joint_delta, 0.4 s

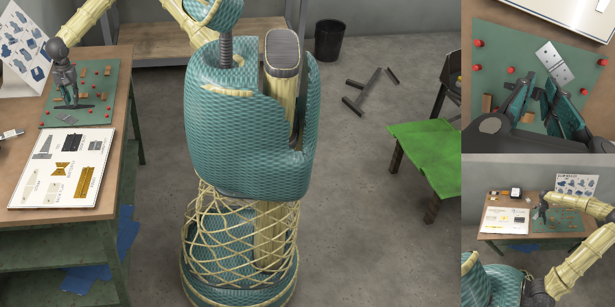R joints 130 40 44 111 -65 -66 -43, 694 -199 79, -1 0 -100, 99 11 -1, 20. Torso joints 500. Base. Camera -41 1354 1208, 4 -74 -67, -100 -5 0

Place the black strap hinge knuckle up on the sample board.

R492527488483483498467500 B500500500
